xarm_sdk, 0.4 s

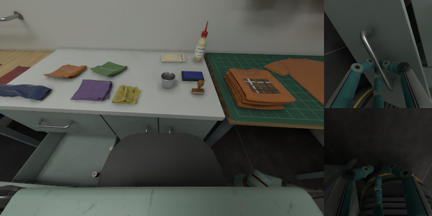R 132 -418 -20, 0 0 -100, -87 50 0, 24, tips 0 -20 147, 18 10 146, -17 10 147. L 79 526 79, 86 8 -51, 50 4 86, 0, tips 0 10 144, 6 -2 145, -4 -2 145. Base. Head 0 52. Camera 97 1 764, 62 0 -79, 0 -100 0
right.set_servo_cartesian([132.0, -418.4, -20.4, -180.0, 0.1, -119.9])
right.set_gripper_position(145)
right.move_thumb(0.0, -20.2, 146.7)
right.move_index(17.7, 9.6, 146.3)
right.move_middle(-17.1, 10.4, 146.7)
left.set_servo_cartesian([79.3, 526.0, 78.7, 120.4, -0.4, 95.1])
left.set_gripper_position(0)
left.move_thumb(0.0, 10.1, 144.4)
left.move_index(6.0, -2.1, 145.2)
left.move_middle(-3.7, -1.8, 145.4)
base.move(0.0, 0.0, 0.0)
head.move(-0.1, 51.7)

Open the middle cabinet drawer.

right.set_servo_cartesian([132.1, -418.4, -20.5, -180.0, 0.1, -119.9])
right.set_gripper_position(144)
right.move_thumb(0.0, -20.0, 146.7)
right.move_index(18.2, 10.2, 146.8)
right.move_middle(-16.9, 10.4, 146.7)
left.set_servo_cartesian([58.4, 527.8, 79.6, 120.5, -0.4, 95.2])
left.set_gripper_position(160)
left.move_thumb(0.0, -10.4, 130.5)
left.move_index(-22.1, 13.0, 120.9)
left.move_middle(25.1, 14.2, 119.6)
base.move(-0.1, 0.0, 0.0)
